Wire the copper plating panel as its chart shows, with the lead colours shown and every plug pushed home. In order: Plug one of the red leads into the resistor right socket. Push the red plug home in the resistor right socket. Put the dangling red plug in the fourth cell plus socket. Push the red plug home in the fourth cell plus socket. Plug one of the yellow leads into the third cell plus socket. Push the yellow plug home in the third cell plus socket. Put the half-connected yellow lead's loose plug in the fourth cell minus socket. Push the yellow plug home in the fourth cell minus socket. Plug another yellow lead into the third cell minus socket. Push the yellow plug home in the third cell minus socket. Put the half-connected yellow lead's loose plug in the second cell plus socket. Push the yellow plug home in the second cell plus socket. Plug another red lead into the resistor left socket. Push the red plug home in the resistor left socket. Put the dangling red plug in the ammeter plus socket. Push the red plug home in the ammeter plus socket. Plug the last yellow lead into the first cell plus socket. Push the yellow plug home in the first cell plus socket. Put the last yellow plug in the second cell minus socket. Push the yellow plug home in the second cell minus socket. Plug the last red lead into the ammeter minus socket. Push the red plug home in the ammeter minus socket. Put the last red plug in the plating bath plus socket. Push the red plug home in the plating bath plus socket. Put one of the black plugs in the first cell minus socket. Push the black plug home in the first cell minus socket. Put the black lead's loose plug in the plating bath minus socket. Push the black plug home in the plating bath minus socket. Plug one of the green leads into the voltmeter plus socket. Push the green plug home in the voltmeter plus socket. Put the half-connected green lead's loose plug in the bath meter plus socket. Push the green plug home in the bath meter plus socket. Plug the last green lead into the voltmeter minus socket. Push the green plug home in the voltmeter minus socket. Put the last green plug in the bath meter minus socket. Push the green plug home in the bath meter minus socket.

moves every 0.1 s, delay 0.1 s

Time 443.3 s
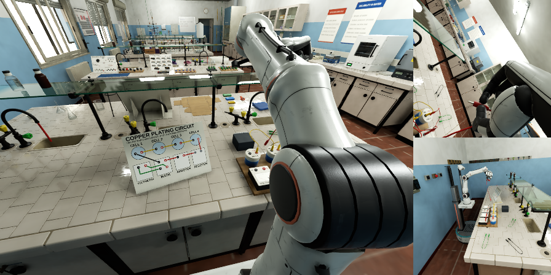C536 R587548405560580505557453567000t525552655i526578657m509564589r486561580l469559572e532541276

R536499464515521517500
R533499466513520516500
R528499471511517514500
R523499476509514511500
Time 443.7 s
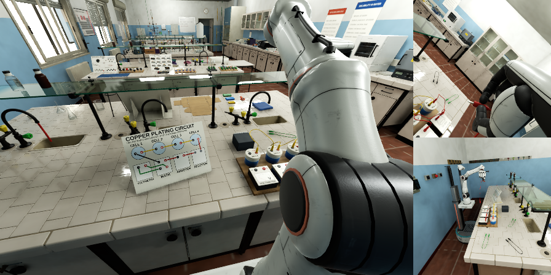C536 R601548390539592509584460537000t525552655i526578657m509564589r486561580l469559572e533541272

R518500481508512509500
R513500486506509507500
R507500492
Rt501508496i501493496
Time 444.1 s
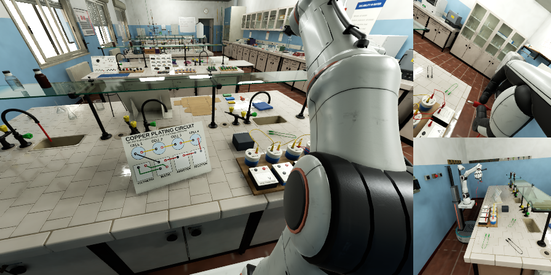C536 R608548383529595514593469520000t524552655i526578657m509564589r486561580l469559572e533541271

Rt501507497i501494497
Rt501504498i501497498
R500500499500501500500m500500501
hold
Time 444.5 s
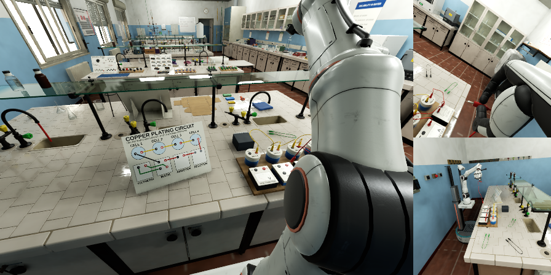C536 R608548383529595514593468520000t525552655i526578657m509564589r486561580l469559572e533541272

hold
R507499492503504503500
R515499484506508507500
R522499476509512511500
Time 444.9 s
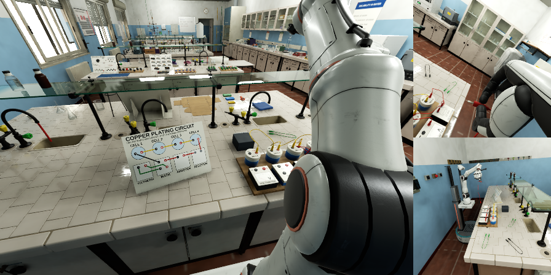C536 R611548380525595516595473512000t525552655i526578657m509564590r486561580l469559572e533541271

R525499472511515513500i500496498
R529501468513518515500t501505498i501495498
R530503467514520517500t501506497i501494497
R527506471514521519500t501507497
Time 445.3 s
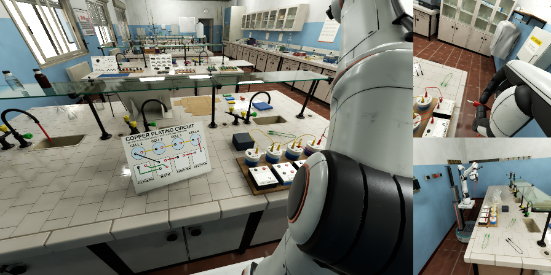C536 R621549369511595529599492487000t525552655i526578657m509564590r486561580l469559572e534541272

R521510476513521521500t501508496i501493496m500500499
R516514482511522522500t501509496i501492496
R512516486510522523500
R510518489510522523500
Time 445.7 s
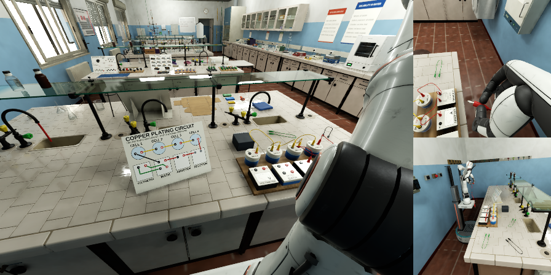C536 R629553361493588547586529458000t525552655i526578657m509564589r486561580l469559572e541542277

R509518490509523523500
R508518490508523524500
R507518490508523524500
R507519490508523523500
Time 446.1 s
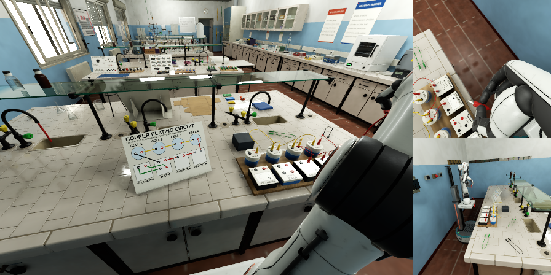C536 R632560357484575564551562440000t525552655i526578657m509564589r486561580l469559572e549543280

R506519490507523524500
R506519490506523524500
R506518491506523524500
R505518491506523524500
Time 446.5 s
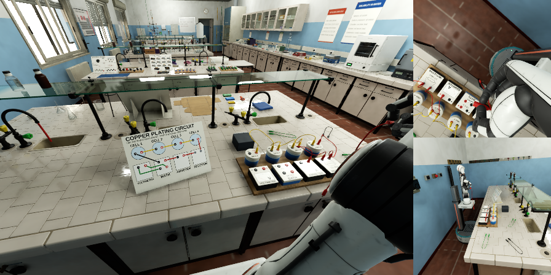C536 R636568353487559580495580440000t525552655i526578657m509564589r486561580l469559572e556545279

R505518491506523525500
R505517491505522525500
R505517491505521525500
R504517491506521525500
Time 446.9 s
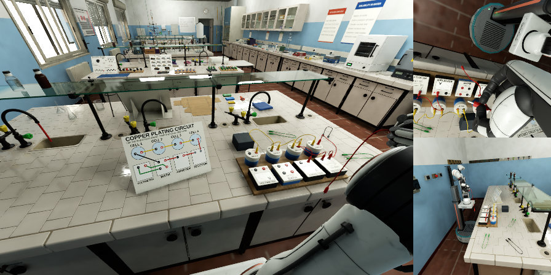C536 R639574350495550586452575454000t525552655i526578657m509564589r486561580l469559572e561546277

R504516491506521525500
R504516491506520526500
R504517492506520526500
R505517492506519526500
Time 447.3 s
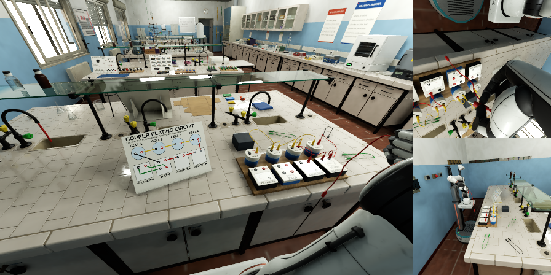C536 R643582346508542591413547486000t525552655i526578657m509564589r486561580l469559572e563547274

R504517492507518526500
R505521493508517526500
R504528495508516525500
R503543500506512519500
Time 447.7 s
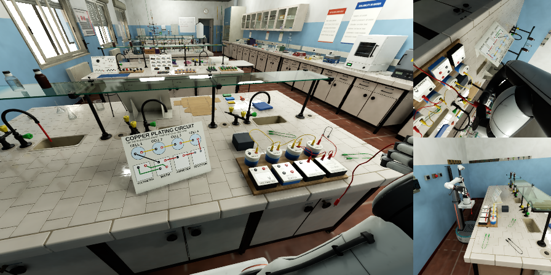C536 R646592343516537591401508514000t525552655i526578657m509564589r486561580l469559572e565548271

R501558506504507512500
R498565515502503505500
R494563523501501501500
R490553537
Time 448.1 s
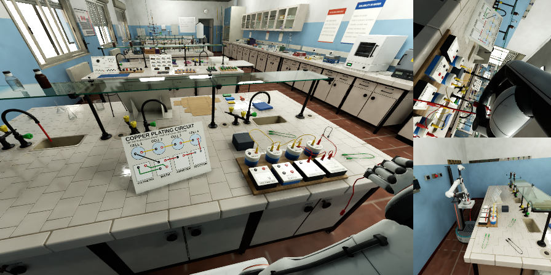C536 R646615347518536592402495521000t525552655i526578657m509564589r486561580l469559572e572551273

R488542550
R487530559
R486522563
R485516565
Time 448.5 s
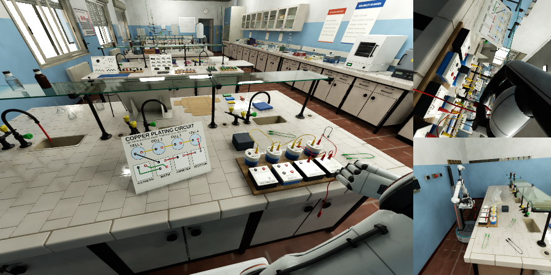C536 R642632370518536592402495521000t525552655i526578657m509564589r486561580l469559572e577555282

R485512566501500499500
R486507565502499500500
R487505560503499501500
R489510547503499501500
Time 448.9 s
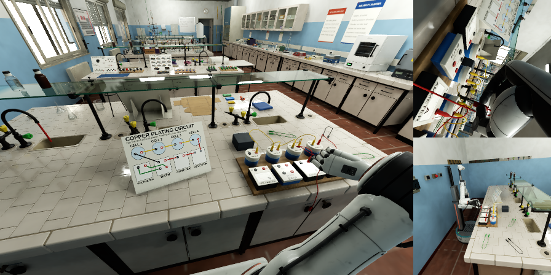C536 R636638401516535592402492520000t525552655i526578657m509564589r486561580l469559572e580560294

R491517533503499501500
R493521520503499500500
R495520511
R497512504i502491495
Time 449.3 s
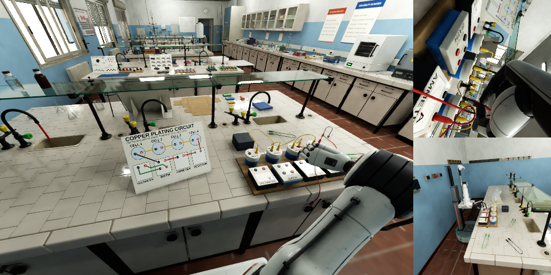C536 R633647411515533593402490519000t525552655i526578657m509564589r486561580l469559572e584566300

R498503501i502491496
R498499500t501508496i502492496
Rt500505498i500495498l500500499
Rl501500500
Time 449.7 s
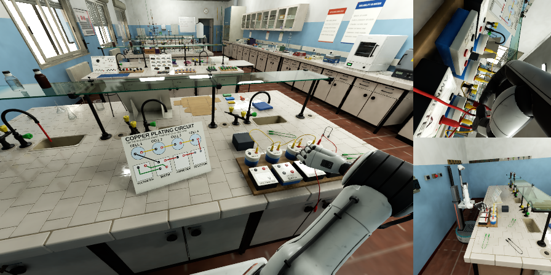C536 R633648412515533593402491519000t525552655i527578657m509564589r486561580l469559572e584567301

Rm500500501
R498499500
hold
R498499500
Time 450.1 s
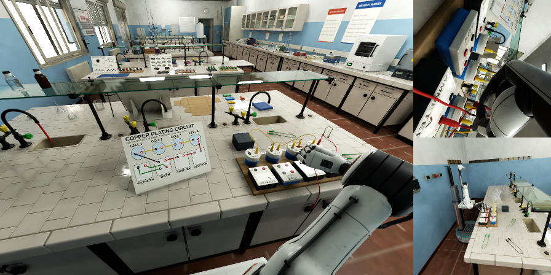C536 R633648412515533593402491519000t524552655i526578657m509564589r486561580l469559572e584566301

hold
hold
hold
hold
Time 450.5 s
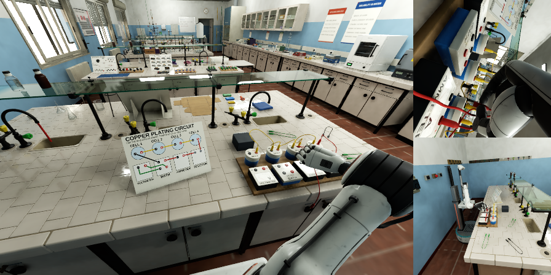C536 R632647412515533593402491519000t524552655i526578657m509564589r486561580l469559572e584566301

hold
hold
hold
hold
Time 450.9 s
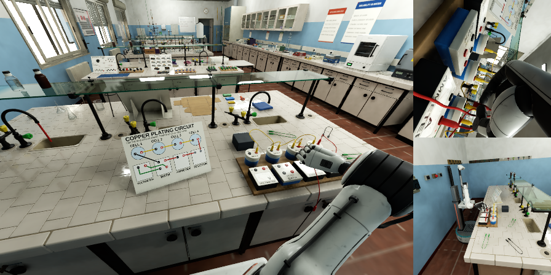C536 R632647412515533593402491519000t524552655i526578657m509564589r486561580l469559572e584566301

hold
hold
hold
hold
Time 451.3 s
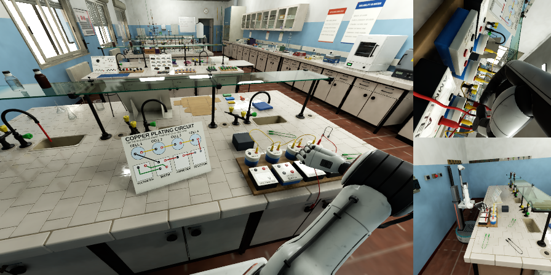C536 R632647412515533593402491519000t524552655i526578657m509564589r486561580l469559572e584566301

hold
hold
hold
hold
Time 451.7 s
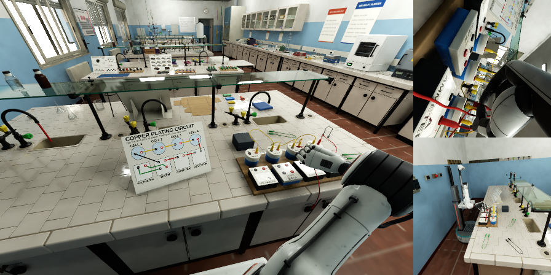C536 R632647412515533593402491519000t524552655i526578657m509564589r486561580l469559572e584566301

hold
hold
hold
hold
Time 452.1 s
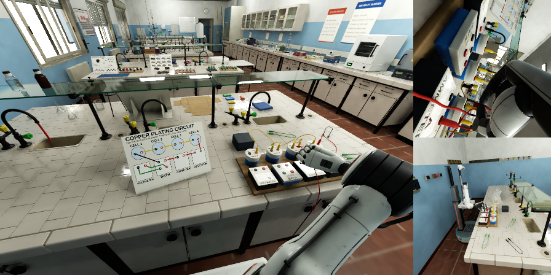C536 R632647412515533593402491519000t524552655i526578657m509564589r486561580l469559572e584566301

hold
hold
hold
hold
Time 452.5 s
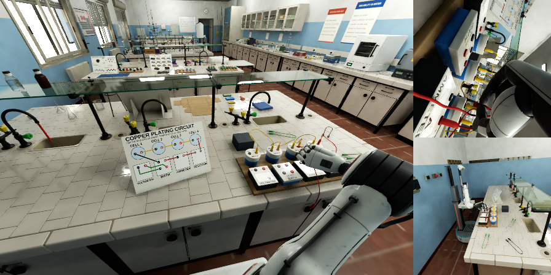C536 R632647412515533593402491519000t524552655i526578657m509564589r486561580l469559572e584566301

hold
hold
hold
hold
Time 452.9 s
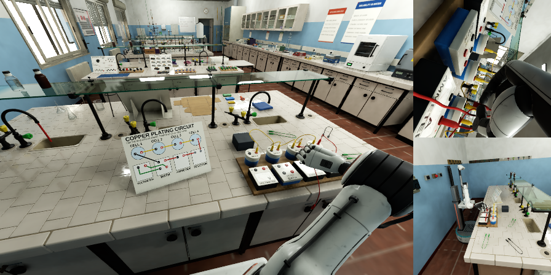C536 R632647412515533593402491519000t524552655i526578657m509564589r486561580l469559572e584566301

hold
hold
hold
hold
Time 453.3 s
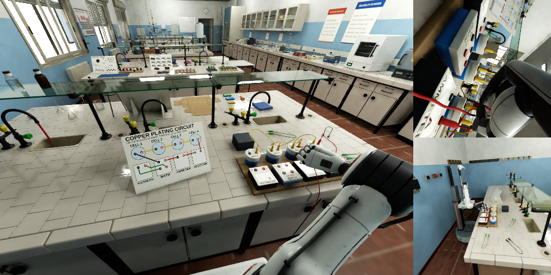C536 R632647412515533593402491519000t524552655i526578657m509564589r486561580l469559572e584566301

hold
hold
hold
R499500499
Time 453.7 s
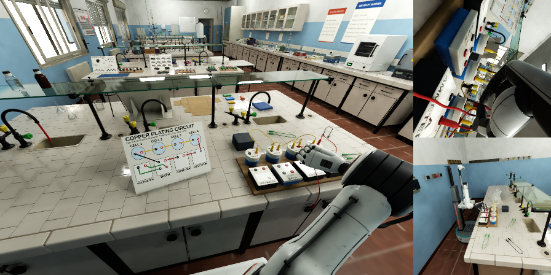C536 R632647412515533593402491519000t524552655i526578657m509564589r486561580l469559572e584566301

R499502499499499499500
R499504500498499498500
R499504500
R499504500499499499500
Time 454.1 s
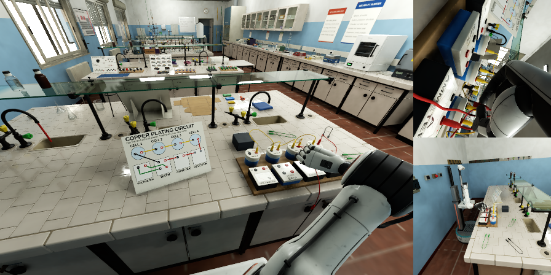C536 R632649412514534593402493518000t524552655i526578657m509564589r486561580l469559572e584567301

R500504499498499498500
R499504500498499498500
R499503500498499498500
R499504500
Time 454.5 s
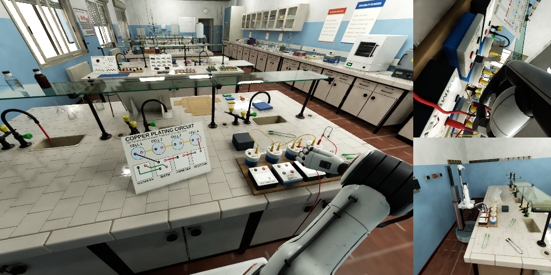C536 R632652412514536592401496516000t524552655i526578657m509564589r486561580l469559572e584568302

R499504499
R499505499
R500504499
R500504499
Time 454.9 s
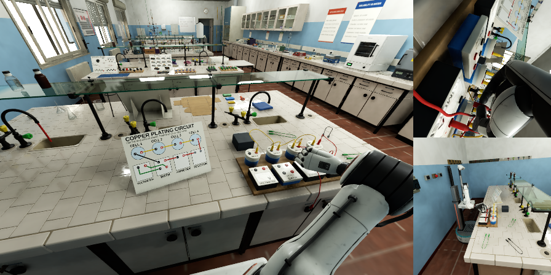C536 R632654412514536592401496516000t524552655i526578657m509564589r486561580l469559572e585568302

R499504499
R499504499
R499504500
R499503500
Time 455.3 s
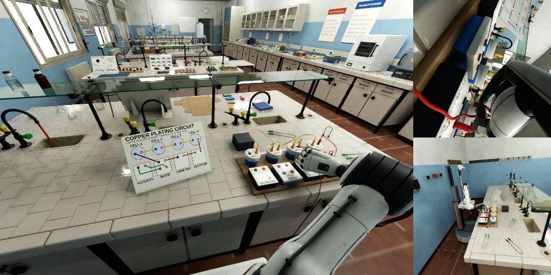C536 R632656412514537592401496516000t524552655i526578657m509564589r486561580l469559572e586569303

R499502500
R499501499
R499502499l500500501
R499502499r500500501
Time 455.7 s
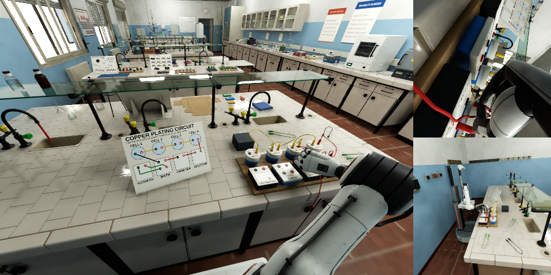C536 R632657412514537592401496516000t524552655i526578657m509564589r486561580l469559572e586570303

Rm500500501
R499501500
Rt501506498i501494497m500501500r500500499l501500500
Rt502507497i502493496m500500499
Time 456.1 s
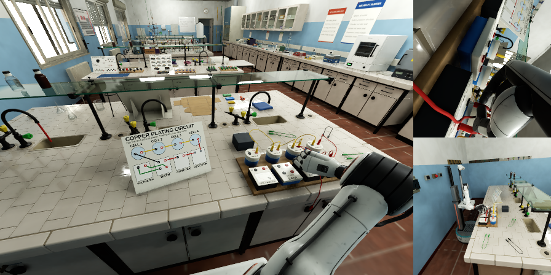C536 R632658412514536592401496516000t523552655i526578657m509564590r486561581l469559573e586570303

R499500499t502508497i502492496m500500499l501500499
Rt502509496i502491495
Rt502510496i501490495
Rr499501499
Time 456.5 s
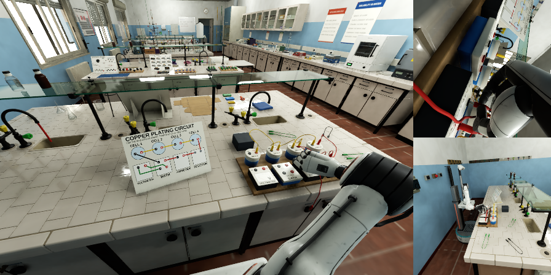C536 R632658412514536592401496516000t524552655i527578657m509564589r486561580l469559572e586570303

hold
Rt502510495
hold
hold
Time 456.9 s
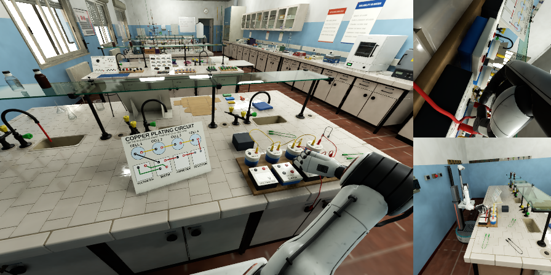C536 R632658412514537592401496516000t523552655i526578658m509564589r485561579l469559572e586570303

R499501500
R499502500
R499503499
R499505499
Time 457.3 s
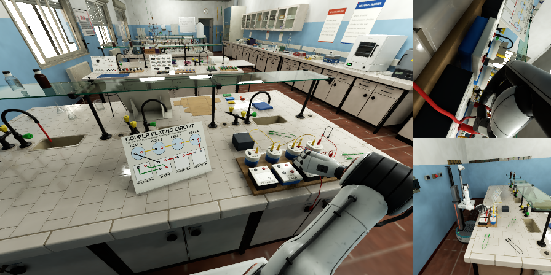C536 R632658412514536592401496516000t523552655i526578658m509564589r485561579l469559572e587570304

R499507499
R499507500
hold
hold
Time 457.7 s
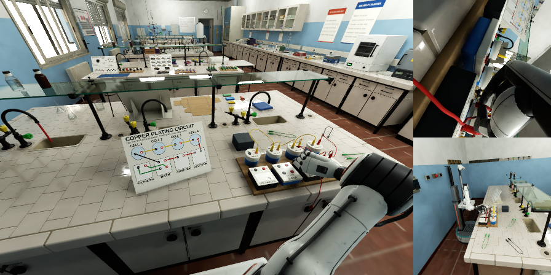C536 R633660412514536592401496516000t522553655i526578658m509564589r485561579l469559572e587571304

hold
R499503500
hold
hold
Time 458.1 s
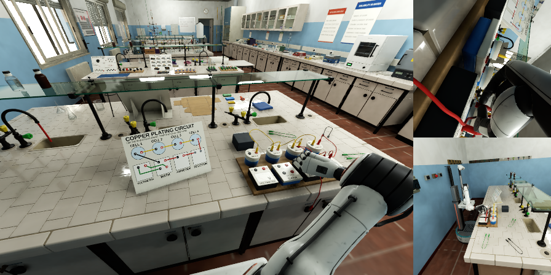C536 R633660412514536592401496516000t522553655i526578658m509564589r485561579l469559572e587571304

hold
Rr500500501l500500501
R499502499t503505497i501495496m500498504r500499502l500500503
R499501499t503500499i500502498m500498510r500497509l502496506
